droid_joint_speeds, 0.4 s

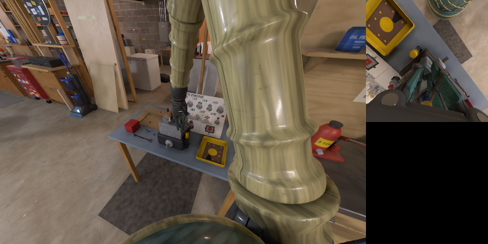R joints 154 -1 -14 121 12 -35 -1, 615 -331 214, 0 0 -100, 37 93 0, 12. Torso joints 601. Base. Head -32 38. Camera 123 -46 682, 67 -42 -62, -53 -85 0

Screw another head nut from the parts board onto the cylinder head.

[0.08, 0.47, 0.25, -0.02, -0.97, -0.01, -1.38, 0.76, 0.000, 0.000, 0.000, 0.000, 0.00, 0.00]
